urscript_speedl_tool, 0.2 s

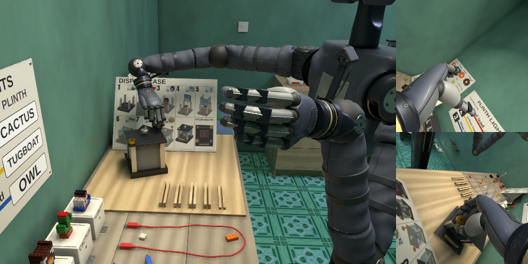R -143 455 1103, 0 100 -1, 56 -1 -83, 23, tips 15 27 125, 24 66 125, 6 65 125, -10 40 66, -21 39 60. L 47 127 419, -99 -14 9, 6 21 97, 96, tips 15 12 123, 21 -106 124, 4 -106 125, -13 -107 122, -28 -104 102. Base. Camera 608, 1 40 92, 100 -3 0

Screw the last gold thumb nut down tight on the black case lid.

speedl(in_tool([-0.002, -0.001, -0.001, 0.00, 0.00, 0.00]), a=5) # right
rq_move(203) # right
set_thumb([0.001, 0.016, -0.009]) # right
set_index([0.000, 0.004, -0.005]) # right
set_middle([0.000, -0.004, -0.005]) # right
set_ring([0.000, 0.000, 0.000]) # right
set_little([-0.002, 0.000, -0.005]) # right
speedl(in_tool([0.000, 0.000, 0.000, 0.00, 0.00, 0.00]), a=5) # left
rq_move(0) # left
set_thumb([0.000, 0.000, 0.000]) # left
set_index([0.000, 0.000, 0.000]) # left
set_middle([0.000, 0.000, 0.000]) # left
set_ring([0.000, 0.000, 0.000]) # left
set_little([0.000, 0.000, 0.000]) # left
set_base([0.000, 0.000, 0.00])
